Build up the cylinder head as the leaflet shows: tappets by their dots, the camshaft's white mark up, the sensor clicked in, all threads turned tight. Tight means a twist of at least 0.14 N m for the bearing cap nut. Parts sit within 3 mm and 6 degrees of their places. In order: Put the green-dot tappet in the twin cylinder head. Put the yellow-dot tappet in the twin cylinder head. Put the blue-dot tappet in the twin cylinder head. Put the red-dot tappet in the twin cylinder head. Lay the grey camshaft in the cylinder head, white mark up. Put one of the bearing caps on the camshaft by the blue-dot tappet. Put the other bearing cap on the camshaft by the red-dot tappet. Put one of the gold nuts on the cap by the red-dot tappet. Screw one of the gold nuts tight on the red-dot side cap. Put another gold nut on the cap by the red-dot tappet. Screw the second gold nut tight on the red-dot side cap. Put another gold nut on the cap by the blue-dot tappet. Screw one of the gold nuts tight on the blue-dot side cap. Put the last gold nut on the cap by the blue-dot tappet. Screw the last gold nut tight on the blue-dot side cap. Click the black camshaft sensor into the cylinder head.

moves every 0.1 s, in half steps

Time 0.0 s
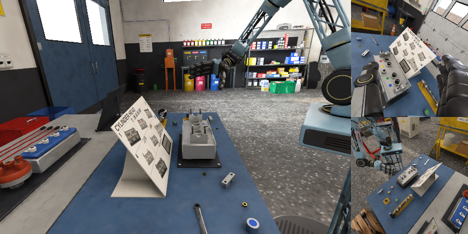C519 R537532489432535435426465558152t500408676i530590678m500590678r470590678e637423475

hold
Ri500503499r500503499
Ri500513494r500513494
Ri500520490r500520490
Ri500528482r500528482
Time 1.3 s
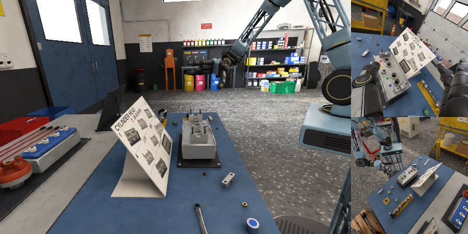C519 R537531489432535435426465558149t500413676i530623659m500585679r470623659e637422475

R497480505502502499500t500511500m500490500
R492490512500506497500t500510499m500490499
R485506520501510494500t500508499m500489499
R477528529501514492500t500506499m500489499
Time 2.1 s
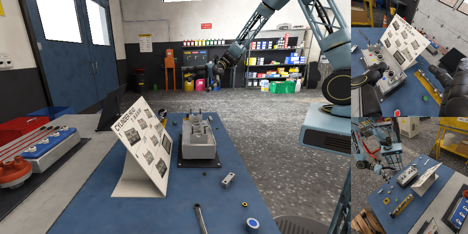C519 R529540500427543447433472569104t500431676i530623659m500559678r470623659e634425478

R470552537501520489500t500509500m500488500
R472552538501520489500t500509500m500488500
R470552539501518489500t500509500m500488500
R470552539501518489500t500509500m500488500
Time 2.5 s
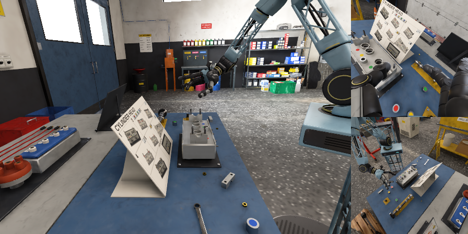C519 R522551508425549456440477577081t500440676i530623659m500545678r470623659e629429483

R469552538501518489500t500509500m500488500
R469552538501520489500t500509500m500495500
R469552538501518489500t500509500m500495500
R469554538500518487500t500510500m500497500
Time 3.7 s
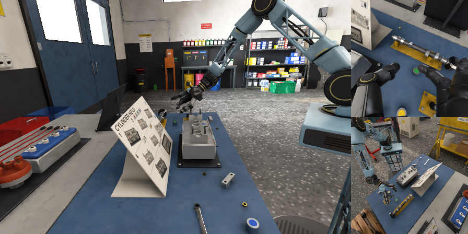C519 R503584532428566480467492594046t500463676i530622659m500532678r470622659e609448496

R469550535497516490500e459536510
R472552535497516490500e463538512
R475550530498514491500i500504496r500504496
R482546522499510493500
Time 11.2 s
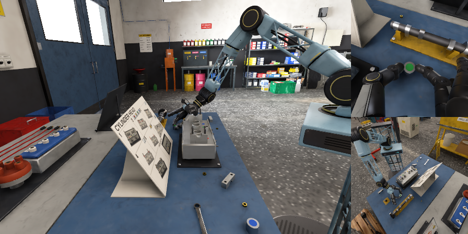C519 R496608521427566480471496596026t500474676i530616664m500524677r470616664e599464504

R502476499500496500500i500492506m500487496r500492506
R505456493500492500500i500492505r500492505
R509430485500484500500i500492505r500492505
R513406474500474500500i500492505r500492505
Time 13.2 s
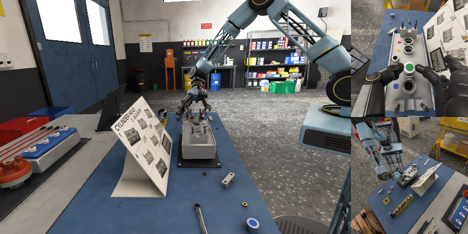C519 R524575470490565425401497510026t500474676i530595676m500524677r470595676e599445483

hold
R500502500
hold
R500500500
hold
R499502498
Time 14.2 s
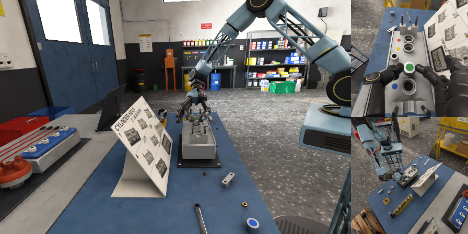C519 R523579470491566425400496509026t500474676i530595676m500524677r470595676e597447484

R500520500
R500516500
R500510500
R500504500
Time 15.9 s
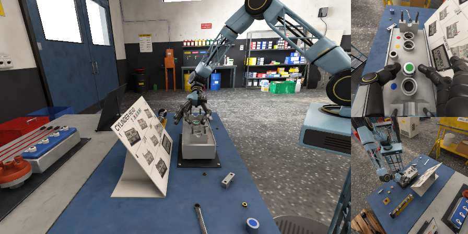C519 R523582470491566425401496509044t500466676i530610668m500533678r470610668e596448485

Ri500513491r500513491
Ri500511491r500511491
R500496500
R500492500i500506495r500506495
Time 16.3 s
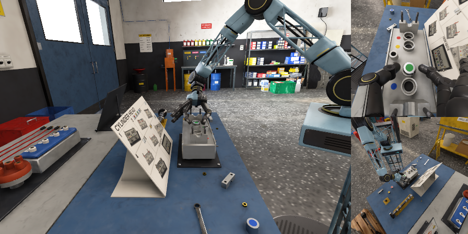C519 R523581470491566425401496509046t500464676i530622659m500533678r470622658e596448485

R501478502500496500500
R502462506500488500500
R499444514502472499500
R498430523503452500500
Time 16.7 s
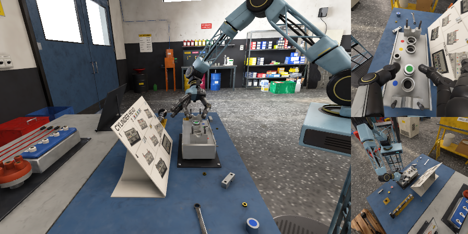C519 R523573472500566425400496496046t500464676i530624657m500533678r470624657e597447484

R497422531504434499500
R500420538506422501500e456522481
R501430546506416501500
R503444554504416499500
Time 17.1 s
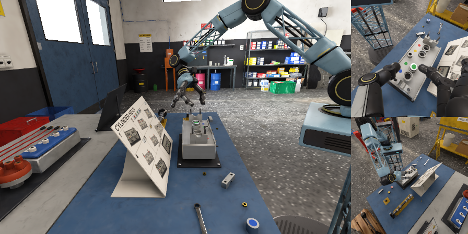C519 R524558481536570438416496446046t500464676i530624657m500534678r470624657e590450480

R504464566504416499500
R507484579503416500500
R510496582504414502500
R509500585504414502500
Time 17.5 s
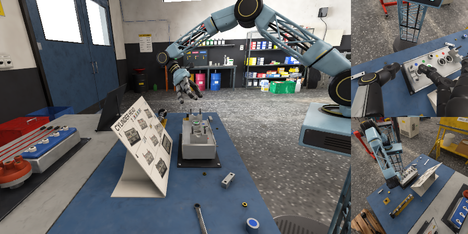C519 R526554498562572469459496409046t500464676i530624657m500534678r470624657e582457480

R511502584503416503500
R511506581503416503500
R513520577504414505500
R513538564502414506500
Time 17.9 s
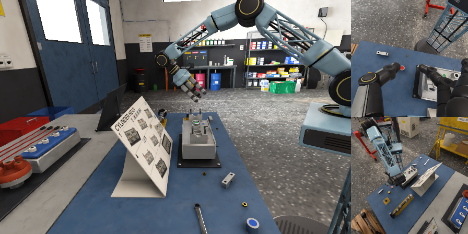C519 R529557514567574508516496401046t500464676i530624657m500534678r470624657e581456477

R511558552501414504500
R511572548499414506500
R510578544499414506500
R511580542498414507500
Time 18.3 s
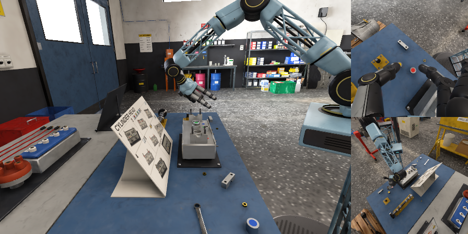C519 R530571525550576542568496427046t500464676i530624657m500534678r470624657e586450476

R513582541497414505500
R514584543497414505500
R513582541495418504500
R512580537495426504500
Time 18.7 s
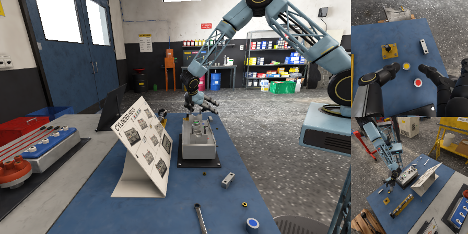C519 R532588534519578559597495476046t500464676i530624657m500534678r470624657e592446477

R510568528495442504500
R507554515497462503500
R505536506497480503500
R501520502498490501500
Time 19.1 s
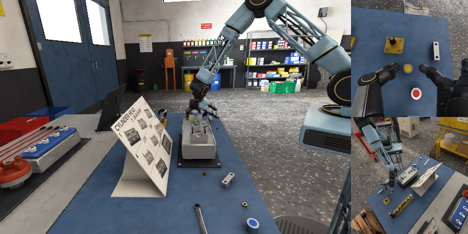C519 R532598537503580560600497499046t500464676i530624657m500534678r470624657e593447480

hold
R503502500
hold
hold
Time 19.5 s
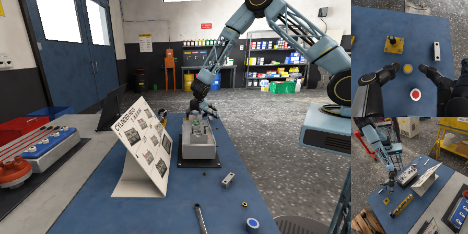C519 R533598538503580560600497500046t500464676i530624657m500534678r470624657e593447480

hold
R499506498
R497514500
R497526500
R497534500
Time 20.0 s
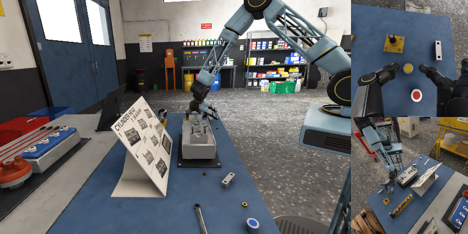C519 R532601537503580560600496500046t500464676i530624657m500534678r470624657e592449481

R499534498
R499528498
R499516498
R500508500
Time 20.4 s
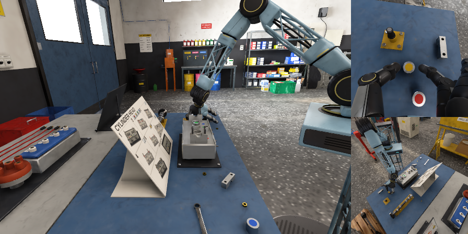C519 R532607537503580560600496500046t500464676i530624657m500534678r470624657e588452482

R500502500
hold
hold
Rt500504500m500497500
Rt500505500m500496500
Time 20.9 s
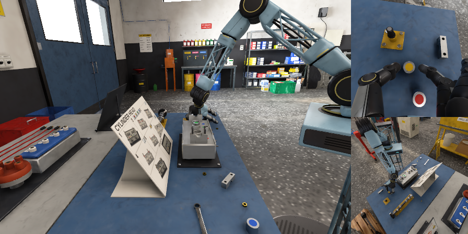C519 R532607537503580560600497500044t500466676i530624657m500532678r470624657e588453482

Rt500505500m500496500
Rt500505500m500496500
Rt500505500m500496500
Rt500505500m500496500
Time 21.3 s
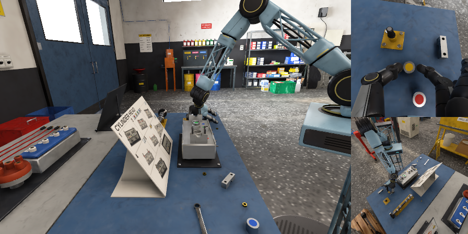C519 R532607537503580560600497500033t500471676i530624657m500528678r470624657e588453482

Rt500505500m500496500
Rt500505500m500496500
Rt500501500m500499500
Rt500504498i500498502m500494498r500498502
Rt500507497i500495504m500489496r500495504
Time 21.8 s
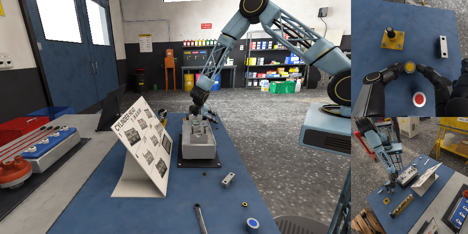C519 R532607537503580560600497500029t500474676i530624657m500526678r470624657e588453482

Rt500509496i500493506m500485495r500493506
R500496500t500509497i500492506r500492506
R500492500i500492506r500492506
R499478496i500492506r500492506e514486499
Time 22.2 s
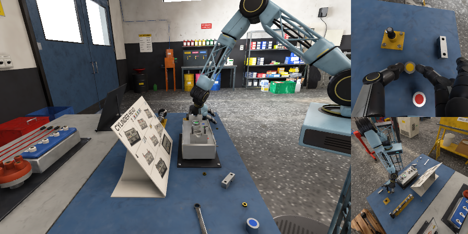C519 R532607537503580560600497500027t500475675i530616664m500525677r470616664e589452482

R500460490i500492505r500492505
R498436476500498500500i500492505r500492505
R497416458500496500500i500492505r500492505
R495402443500494500500i500492505r500492505
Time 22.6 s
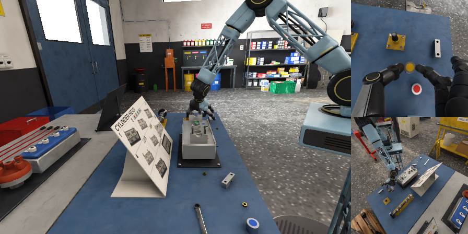C519 R531595533501580560600497502027t500475675i530606670m500525677r470606670e594444477

R492396432499494498500i500492504r500492504
R491394428499492498500i500491504r500491504
R491392425499492498500e560438444
R492396424500492500500
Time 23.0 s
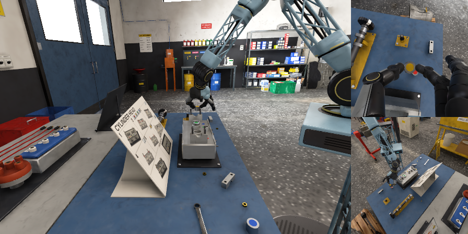C519 R530574518498580560600497508027t500475675i530596675m500525677r470596675e606430465

R492404419500494500500
R489426406499492498500
R486450393499492498500
R487474385499492498500
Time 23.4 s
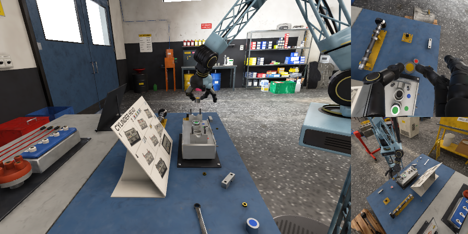C519 R528558500494580560599497513027t500475675i530595675m500525677r470595675e615422454

R484492379500492500500
R483508375500492500500
R486522375499494498500
R485536376499492498500
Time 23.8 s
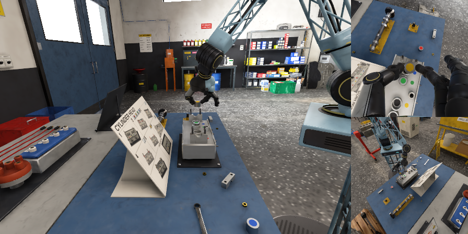C519 R525559475491580560598497518027t500475675i530595675m500525677r470595675e612421446

R484546379499492498500
R486554388500492500500
R488556399500494500500e437532486
R491552422500494500500
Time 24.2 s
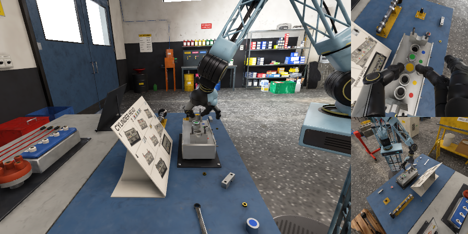C519 R522569452488579560597497524027t500475675i530595675m500525677r470595675e600426441

R495542450
R498528476
R500514490
R500504500
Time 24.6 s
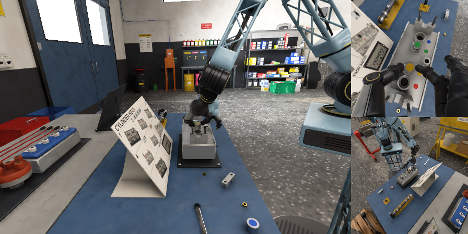C519 R522575445488579560597496525027t500475675i530595675m500525677r470595675e593430440

hold
hold
R500500500
hold
R500502500
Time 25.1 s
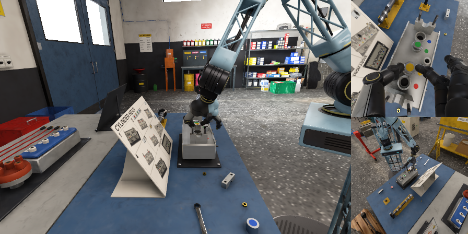C519 R522575445488580559597497525027t500475675i530595675m500525677r470595675e593430440

R502506499
R502514499
R502520499
R500522500
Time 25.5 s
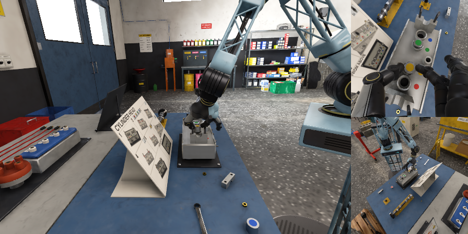C519 R522579445488580559597497525027t500475675i530595675m500525677r470595675e592432440

R500520500
R502516499
hold
R500504500
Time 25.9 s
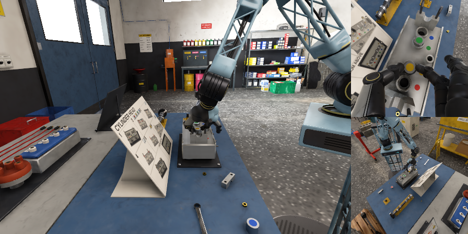C519 R522581445488580559597496525027t500475675i530595675m500525677r470595675e589433440

hold
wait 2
Rt500506498m500489497
Rt500502499m500496499
Rt500499500m500501500
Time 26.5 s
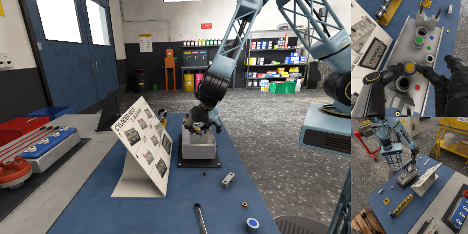C519 R522582445488580559597496525027t500475675i530595675m500525677r470595675e589433441

hold
Rt500499500m500501500
Rt500499500
Rt500496500i500502499m500503500r500502499
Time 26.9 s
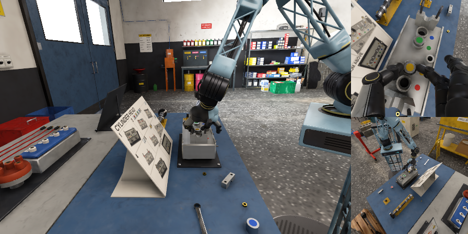C519 R522582445488580559597497525030t500473675i530595675m500527678r470595675e589433441

Rt500492500i500511495m500507500r500511495
Rt500492500i500516491r500516491
Ri500521488m500504500r500521488
Ri500518488r500518488
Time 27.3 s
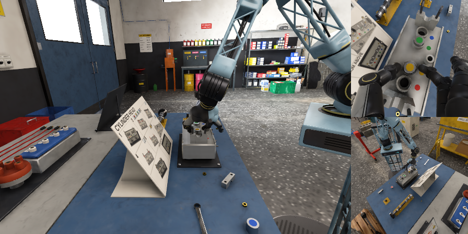C519 R522582445488580559597497525044t500466675i530610668m500533678r470610668e589433441

Ri500512491r500512491
R501498502i500506495r500506495
R501494502i500505496r500505496
R502488499i500505496r500505496
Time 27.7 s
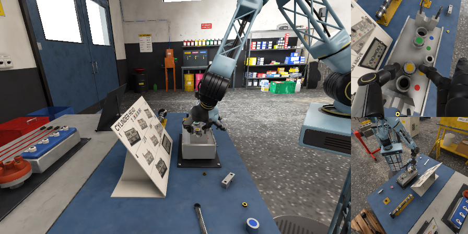C519 R522581445488580559597496525045t500465675i530621660m500533678r470621660e589433441

R502472493500498500500i500503497r500503497
R504456486500496500500
R509434472500490500500
R513422456501486502500i500501499
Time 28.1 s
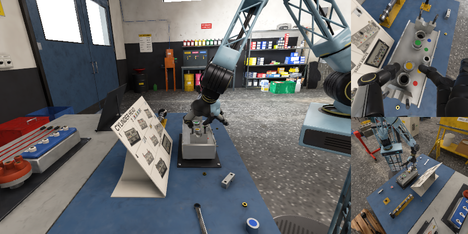C519 R523573442486580559596497528045t500465675i530624657m500533678r470624657e596428439

R517414438504482502500
R521418424504480502500
R524436411503478500500
R526456402503478500500
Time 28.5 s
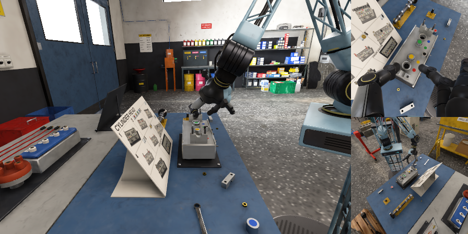C519 R527557427476578558591497542045t500465675i530624657m500533678r470624657e611419431

R529480392504478499500
R531492385504476502500
R530498381504476502500
R533500381504478502500
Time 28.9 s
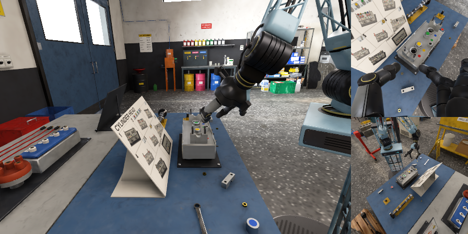C519 R533554404466576555583497556045t500465675i530624657m500533678r470624657e613418423

R533504381503478500500
R531508382501478502500e475512466
R530518388501476502500e462518466
R527536396503476503500
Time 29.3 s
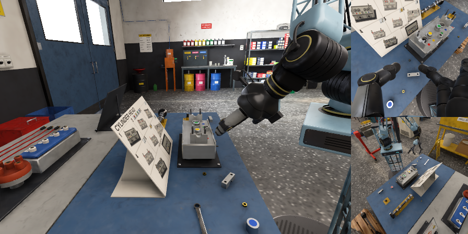C519 R539555380456574551573496568045t500465675i530624657m500533678r470624657e608420415

R524560406503476503500
R525578413503478503500
R523588420501476502500
R521594421500476503500
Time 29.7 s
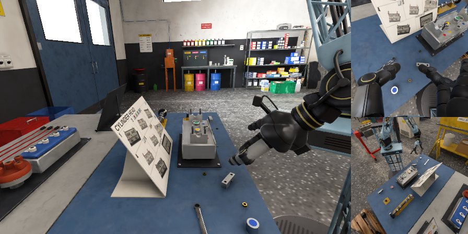C519 R544570362447572545561496579045t500465675i530624657m500533678r470624657e593430403

R521594421501476504500
R522594423501476504500
R519588431500478503500e442576428
R516580443500482503500
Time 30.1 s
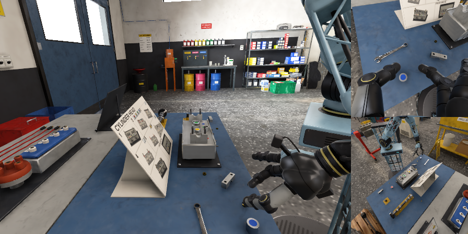C519 R548589346439570536548496588045t500465675i530624657m500533678r470624657e580445387

R510562464500488503500
R506542479
R502522493500496500500
R500510500499498498500
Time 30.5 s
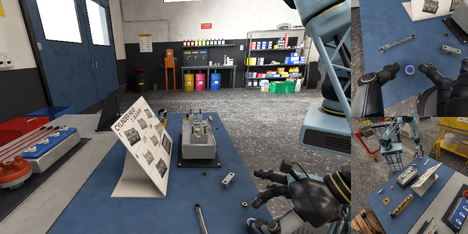C519 R549598341436569533543496590045t500465675i530624657m500533678r470624657e575454379

R500502500
hold
hold
hold
R500506503
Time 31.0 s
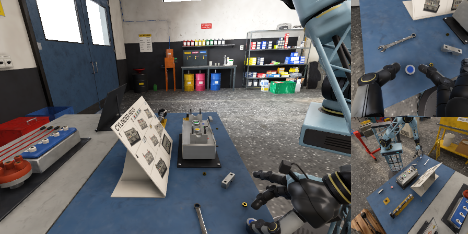C519 R549599341436570532542496591045t500465675i530624657m500533678r470624657e575454380

R501514504
R499526506
R501532504
R501532504
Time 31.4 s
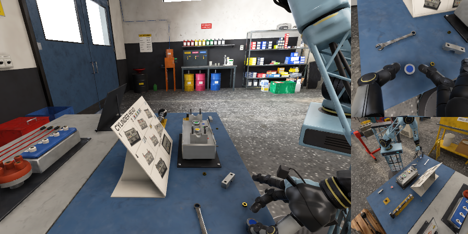C519 R549603341436570532542496591045t500465675i530624657m500533678r470624657e573457378

R501526502
R501518502
hold
R500502500
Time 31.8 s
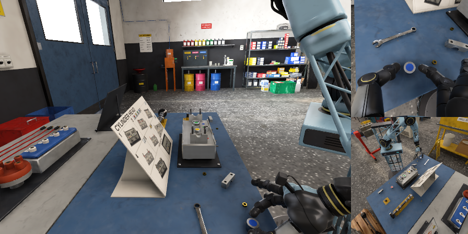C519 R549607342436570532542496591045t500465675i530624657m500533678r470624657e571460376

hold
hold
Rt500503500m500497500
Rt500504500m500496500
Rm500496500
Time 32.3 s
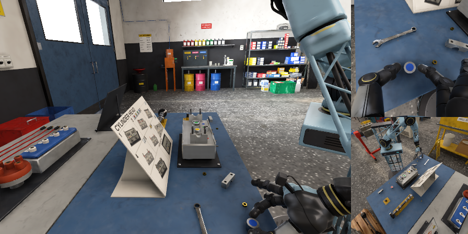C519 R549607342436570532542496591040t500467675i530624657m500531678r470624657e571460376

Rt500504500m500496500
Rt500504500m500496500
Rt500504500m500496500
Rt500504500m500496500
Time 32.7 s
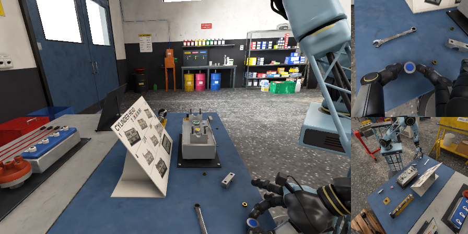C519 R549607342436570532542496591032t500471675i530624657m500526678r470624657e571460376

Rt500504500m500496500
Rt500504500m500496500
Rt500501500m500498499
Rt500504499i500496504m500492498r500496504
Rt500507497i500493506m500487495r500493506
R501496502t500508497i500493506m500486495r500493506
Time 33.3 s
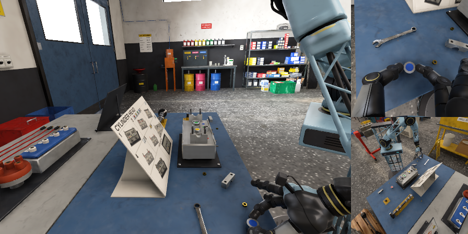C519 R549607342436570532542496591027t500473676i530622660m500524678r470622660e571460376

R501492502t500510497i500492506m500486495r500492506
R499478506500502500500i500492506m500486496r500492506e506486513
R499462511500504500500i500492506r500492506e512472524
R494444528500510500500i500492505r500492505e523454538
